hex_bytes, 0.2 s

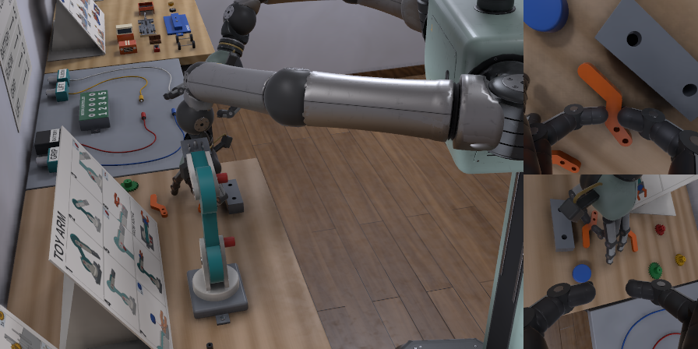R -149 714 1411, -32 74 -60, -89 -45 -8, 27, tips 0 -23 129, 23 99 132, 0 21 131, -23 103 129. L -163 864 1281, 0 99 15, 73 10 -68, 8, tips 0 15 129, 23 -83 143, 0 -10 130, -23 -80 144. Base. Camera 876, -2 53 85, 100 4 0

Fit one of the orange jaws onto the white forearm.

800800800800800800C8F8008008008008008008008008008008008008858176F57F47F0874FFF800800800800800800800800800800800800800800800
